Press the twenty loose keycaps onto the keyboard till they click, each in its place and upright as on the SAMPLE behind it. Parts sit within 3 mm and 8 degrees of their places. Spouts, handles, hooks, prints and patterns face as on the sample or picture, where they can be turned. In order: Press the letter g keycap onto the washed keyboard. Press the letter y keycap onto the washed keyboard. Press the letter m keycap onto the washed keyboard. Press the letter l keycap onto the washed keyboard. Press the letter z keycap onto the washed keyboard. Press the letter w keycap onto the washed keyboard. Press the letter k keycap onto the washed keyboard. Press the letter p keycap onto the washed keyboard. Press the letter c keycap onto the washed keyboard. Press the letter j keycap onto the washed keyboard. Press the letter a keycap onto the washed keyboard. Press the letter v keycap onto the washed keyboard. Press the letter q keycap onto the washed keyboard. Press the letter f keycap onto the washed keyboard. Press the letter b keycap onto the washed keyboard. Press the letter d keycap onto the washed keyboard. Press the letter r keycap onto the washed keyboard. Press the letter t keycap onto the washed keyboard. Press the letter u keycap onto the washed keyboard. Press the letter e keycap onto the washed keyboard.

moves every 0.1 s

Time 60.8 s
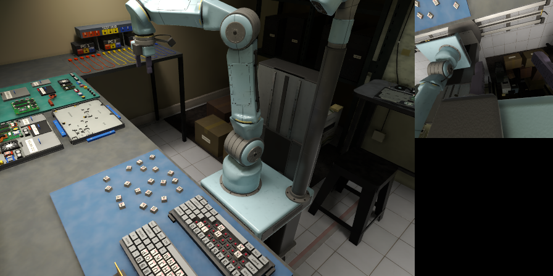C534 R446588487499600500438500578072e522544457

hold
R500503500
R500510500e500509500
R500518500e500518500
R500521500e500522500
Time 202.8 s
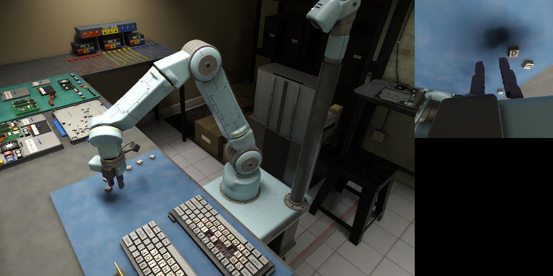C534 R427653409501600500404501529024e493562440

R470510515500510501500
R480507510500507501500
R488504506500504500500
R494502502500502500500
hold
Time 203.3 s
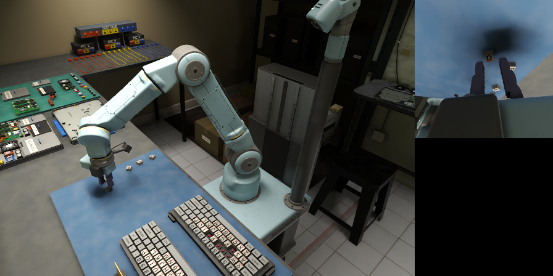C534 R419656413500600500408500539024e486566440

hold
hold
R501505500
R501509500
R500509500
R500507500
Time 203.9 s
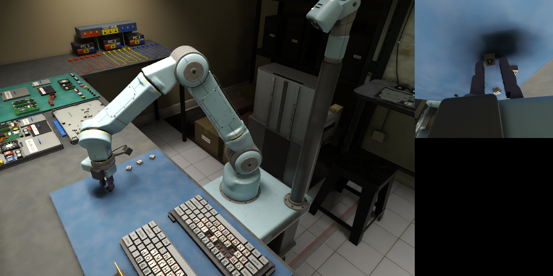C534 R420659413500600500408500538024e485566440

hold
hold
hold
R500500500500500500488
hold
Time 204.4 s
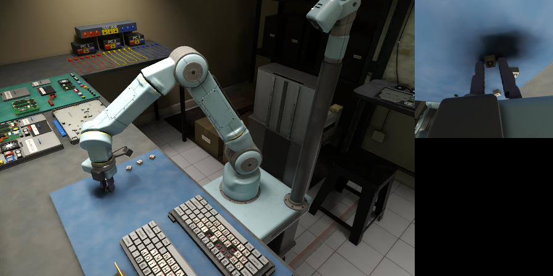C534 R420660413500600500408500538019e484567439

hold
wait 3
R499499500
R500495500
R502489499
R507481496500501500500
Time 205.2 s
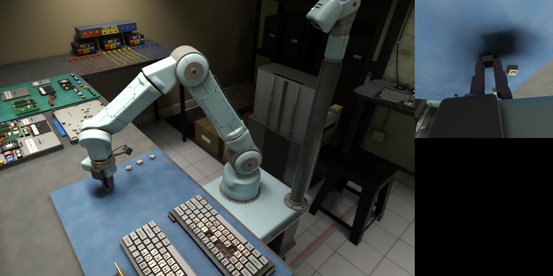C534 R420659413500600500408500538015e485566440

R514477491500502500500
R524478485500503500500
R533483479500505500500
R541489475500506500500
R545495472500507500500
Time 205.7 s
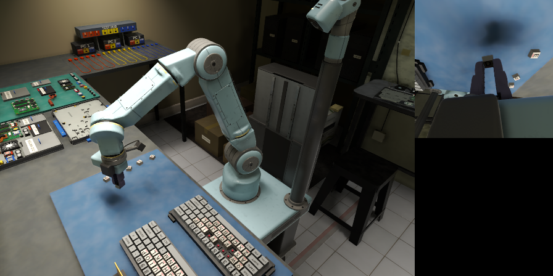C534 R434648404500600500411500545015e498560439

R546498471501507500500
R546499472501507500500
R545500473500507500500
R546500472500507500500
R546500471500507499500
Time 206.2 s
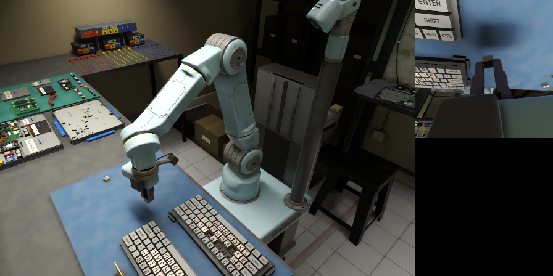C534 R459647389499600500418499557015e511557438

R545500472500507499500
R545500472500507500500
R546500472500507500500
R545500472500507500500
R544500472500507500500
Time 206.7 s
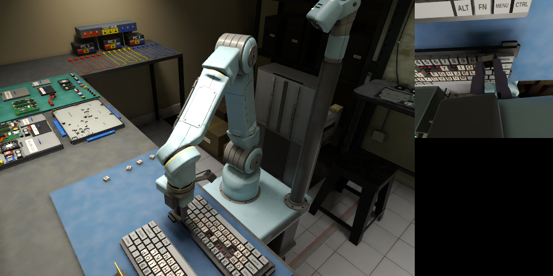C534 R482647375500600500425500566015e518556436

R545500471500507500500
R545501471500507500500
R545503472500507500500
R541505475499506499500
R532508480499505499500
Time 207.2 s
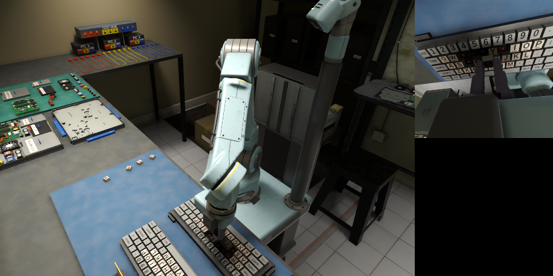C534 R508648358500600500435500576015e520558428

R523508485500504500500
R515506491
R508503495
hold
hold
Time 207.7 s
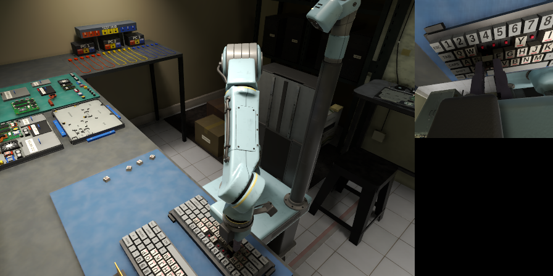C534 R515651353500600500438500578015e520559424

R500500500
hold
R500502500
R500506500
R500508500
R500506499
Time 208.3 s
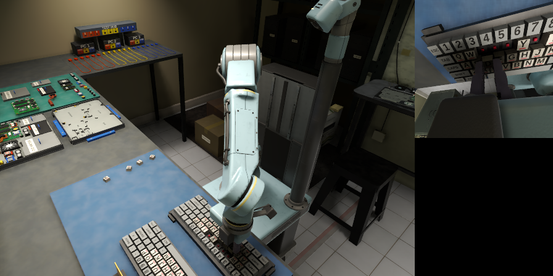C534 R515653353500600500438500578015e520559423

R500504500
hold
R500501500500500500505
hold
hold
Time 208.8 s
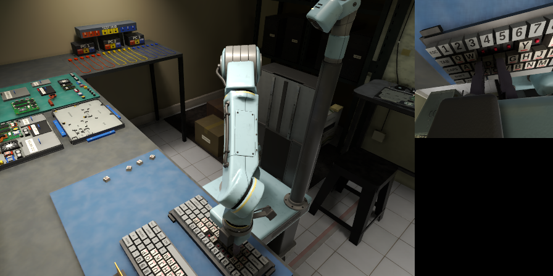C534 R515654353500600500438500578020e520560422

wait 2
R501499499
R501498500
R500496501
R498497502500501500480
R496499504
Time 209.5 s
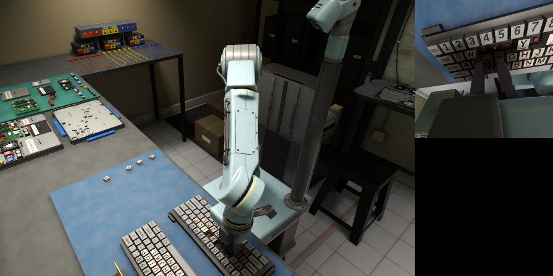C534 R516653353500600500438500578019e520559423

R496501505500500500500
R498503503
R500508501
R500512500
R500512500
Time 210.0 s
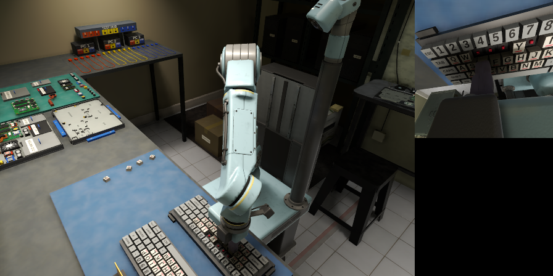C534 R514655355500600499438500579000e520559423

hold
hold
R500500500
R500489501501500500518
R497487504500499500500
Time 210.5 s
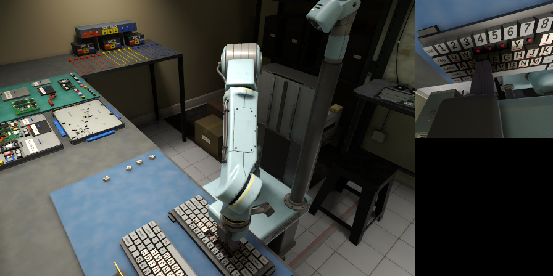C534 R514652355500600500438500579002e520559424

R492491508500497500500
R484497515500495500500
R478497522500493500500
R471498530500491500500
R466500535500489500500
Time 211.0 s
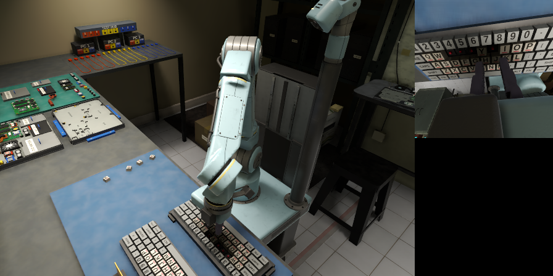C534 R505650365500600500430500572024e521557432

R464500537500489500500
R463500537500489500500
R464500537500489500500
R465500537500489500500
R464500536500488500500
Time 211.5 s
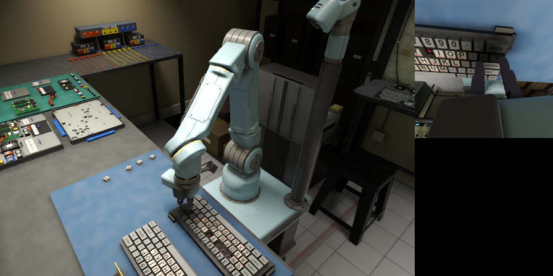C534 R485650385500600499417500555024e523555442

R464500536501488500500
R464500536501489500500
R464500536500489500500
R464500536500488500500
R463500537500488500500
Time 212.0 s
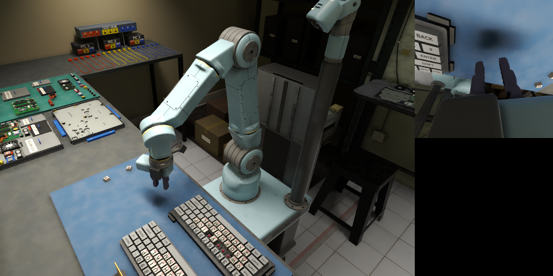C534 R463650407500600500406500534024e520555446

R463500537500489500500
R463501537500489500500
R464502536500488501500
R464503536500488501500
R465506536500489500500
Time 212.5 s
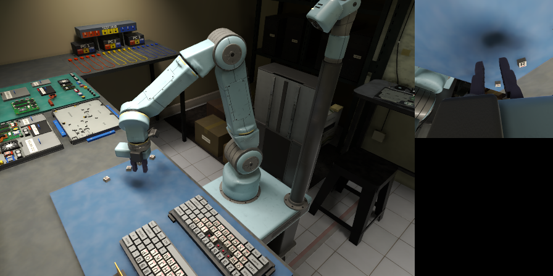C534 R443651427500600500401500513024e511556446

R466509534500489500500
R471510529500491500500
R478509523500493500500
R485507515500495501500
R491505509500497501500
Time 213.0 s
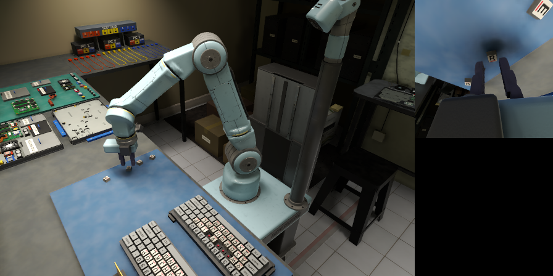C534 R431656440500600500400500499024e499559447

R496502504
hold
hold
hold
R500505500
R500510500
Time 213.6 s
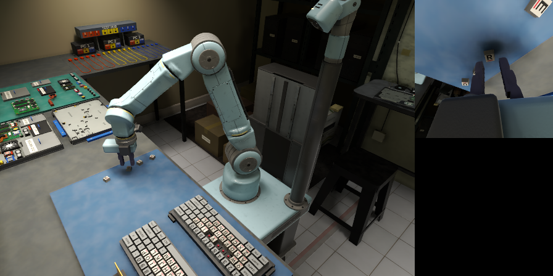C534 R430657441500600500400500499024e498560448

R500510500
R500507500
hold
hold
R500500500500500500488
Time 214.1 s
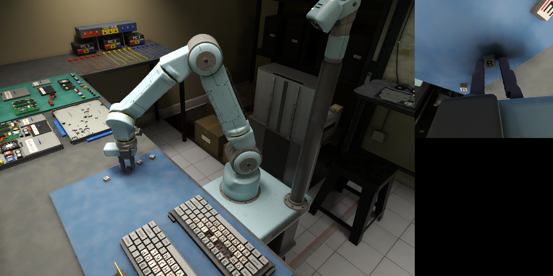C534 R430660441500600500400500499024e496561447

hold
hold
hold
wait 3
R500497500
R501492499
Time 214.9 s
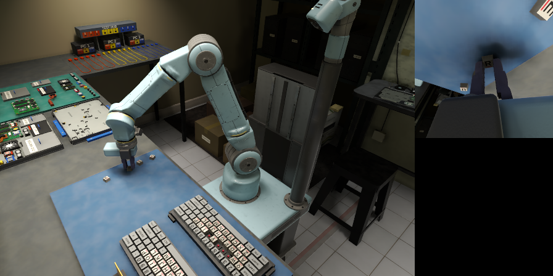C534 R430660441500600500400500499015e496560447

R504485496500501500500
R508479491500503500500
R516478483500505500500
R523480474500507500500
R531486466500510500500
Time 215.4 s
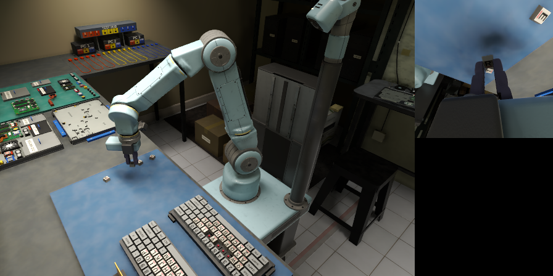C534 R437649433500600500400500506015e506557447

R535492461500512500500
R538496459500513499500
R538499459500513499500
R538500459501512500500
R538500458500512500500
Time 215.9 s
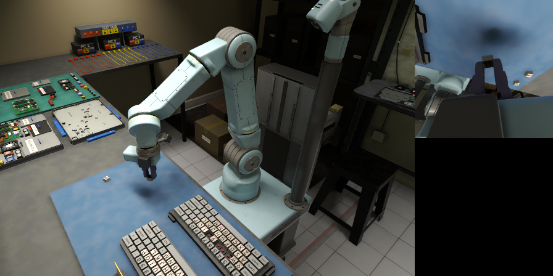C534 R457647411500600500404500529015e518555446

R538500459500513500500
R537500459500513500500
R538500458500513500500
R537500459500513500500
R538500459500513500500
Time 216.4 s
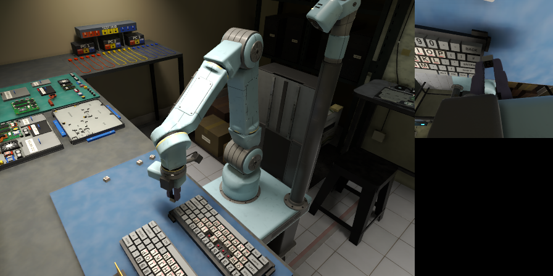C534 R477647389499600500414499551015e522555443

R538501458500513499500
R537500458499513499500
R537500459499512500500
R537501460500512500500
R536504461500512500500
